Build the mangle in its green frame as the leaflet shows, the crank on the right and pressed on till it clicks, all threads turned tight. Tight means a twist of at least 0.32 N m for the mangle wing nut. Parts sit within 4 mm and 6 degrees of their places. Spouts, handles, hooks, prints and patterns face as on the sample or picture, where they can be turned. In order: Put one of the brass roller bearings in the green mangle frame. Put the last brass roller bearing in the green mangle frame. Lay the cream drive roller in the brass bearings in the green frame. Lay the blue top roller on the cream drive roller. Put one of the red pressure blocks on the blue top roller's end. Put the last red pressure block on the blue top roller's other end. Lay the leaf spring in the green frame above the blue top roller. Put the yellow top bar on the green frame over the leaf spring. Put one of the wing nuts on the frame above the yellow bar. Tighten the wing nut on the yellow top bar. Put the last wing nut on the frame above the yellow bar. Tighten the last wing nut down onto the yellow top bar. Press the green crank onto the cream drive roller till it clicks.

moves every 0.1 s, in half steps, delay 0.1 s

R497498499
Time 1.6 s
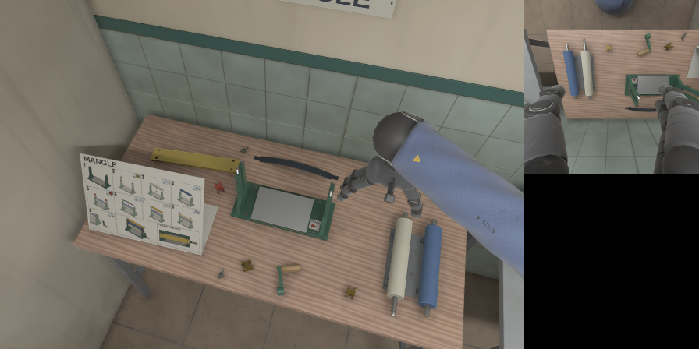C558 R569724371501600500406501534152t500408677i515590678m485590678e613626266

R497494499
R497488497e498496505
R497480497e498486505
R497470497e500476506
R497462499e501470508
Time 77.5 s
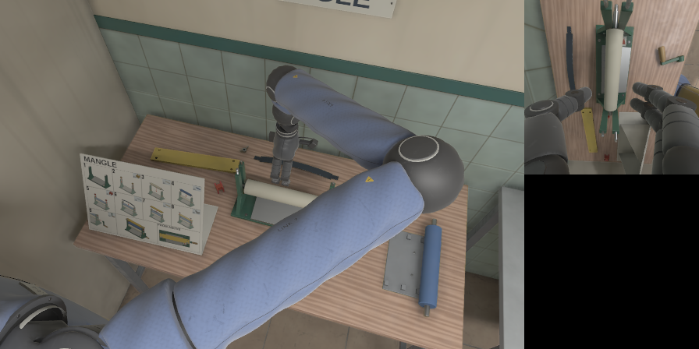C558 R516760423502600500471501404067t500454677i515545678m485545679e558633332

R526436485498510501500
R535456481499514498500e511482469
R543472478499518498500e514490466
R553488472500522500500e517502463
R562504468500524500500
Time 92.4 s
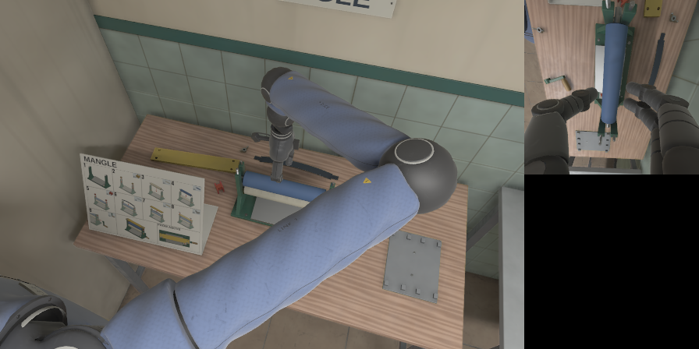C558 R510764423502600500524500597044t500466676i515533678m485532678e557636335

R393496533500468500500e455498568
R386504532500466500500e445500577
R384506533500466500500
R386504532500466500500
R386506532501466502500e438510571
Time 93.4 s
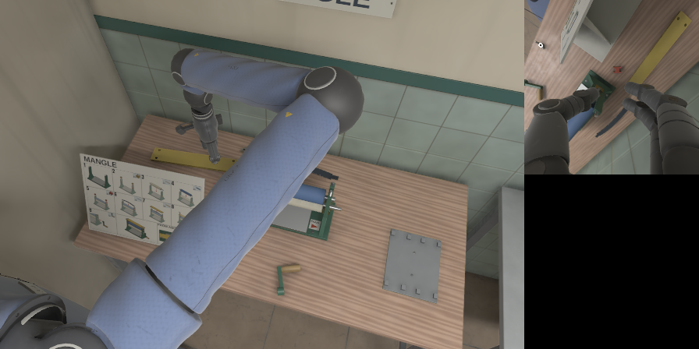C558 R457765440502600499469501595041t500467676i515531678m485531678e525635373

R386504532500466500500e413510562
R386506534501466502500e410510559
R386506534503466501500e411506552
R386506534503466501500e406510550
R386506532501466502500e402512547
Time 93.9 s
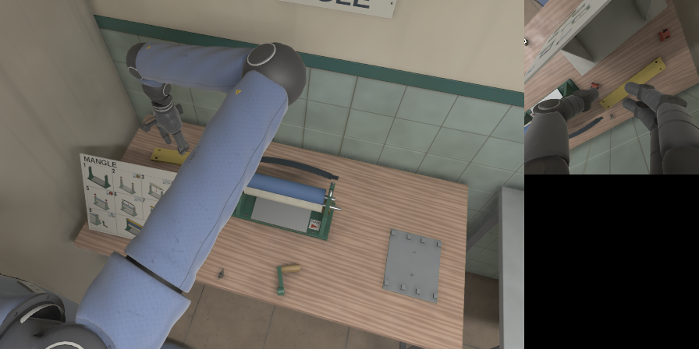C558 R424767450502600500439501579041t500467676i515531678m485531678e501635388

R388508533501468502500e399510544
R394514531500470500500
R401522528500470500500
R409530525503472501500
R419538523503476501500
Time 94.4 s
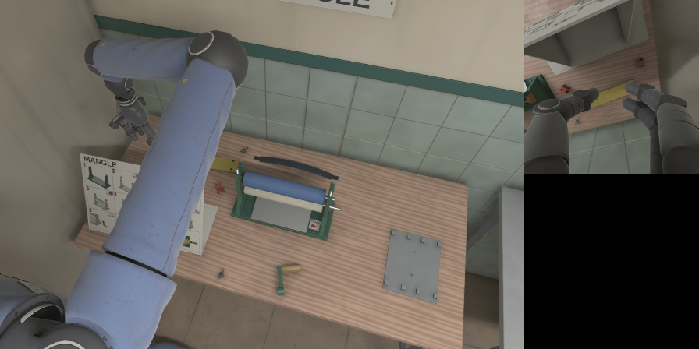C558 R396771459501600499419502558041t500467676i515531678m485531678e475638399

R429544521503480501500e420532520
R436556518501482502500
R445562514502484499500
R454572510502486499500
R463580509503488501500
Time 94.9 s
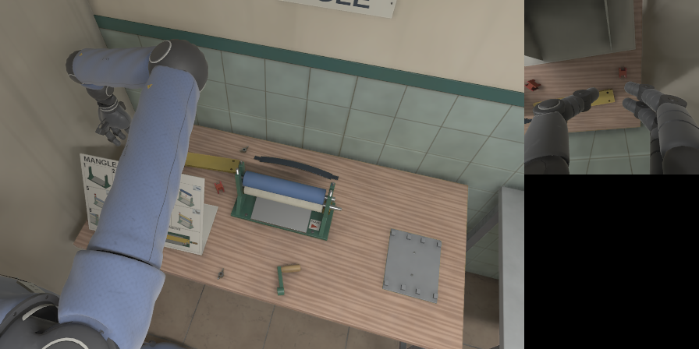C558 R378785464501600499409501542041t500467676i515531678m485531678e455648404

R473588507501492502500e454568504
R482590503e467580498
R492582501502498499500e482588494
R497574499e487582495
R499556498e487554495
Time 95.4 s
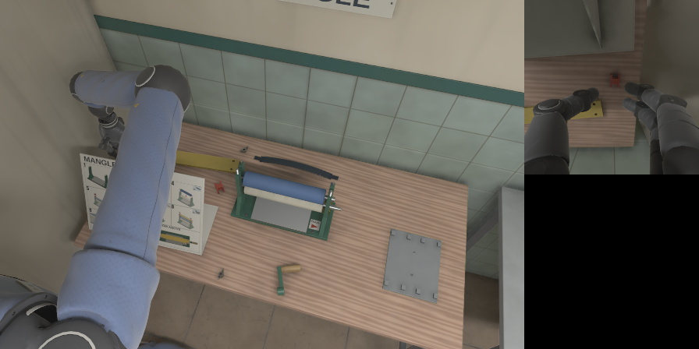C558 R371807466501600499407501535041t500467676i515531678m485531678e445666405

R501536497
R499516498
hold
hold
hold
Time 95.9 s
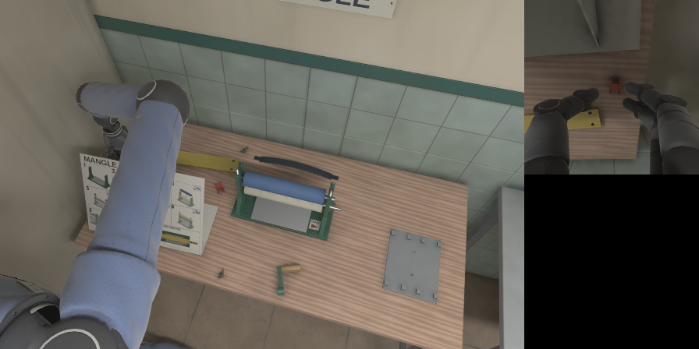C558 R371816466501600500406501535041t500467676i515531678m485531678e443674404

hold
hold
R501498497
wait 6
R494512500501498502500
R488528503t500503500i500498500m500498500e481540497
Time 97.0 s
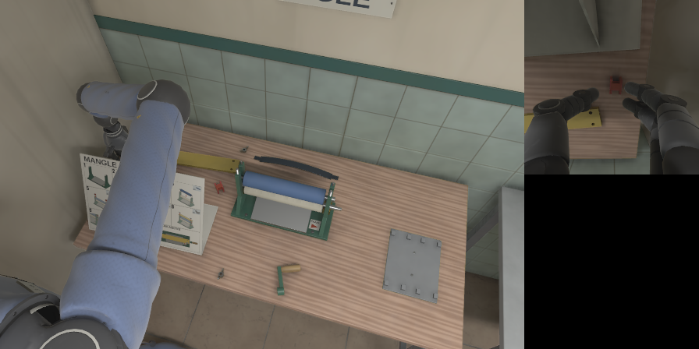C558 R371816466501600500406501535041t500467676i515531678m485531678e443674404

R487538501e478550494
R491540499i500496500m500497500
R496532500t500504500i500495500m500496500
R499524498t500504500i500495500m500496500e492534492
R501512497502498499500t500504500i500495500m500496500e496526495
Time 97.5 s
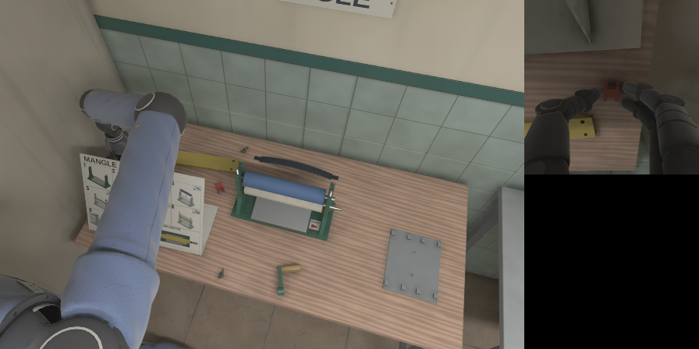C558 R369825467500600500406500535034t500471676i515527678m485528678e439683403

Rt500504500i500495500m500496500
Rt500504500i500495500m500496500
Rt500504500i500495500m500496500
Rt500499500i500499499m500496500
Rt500501500i500498499m500499500
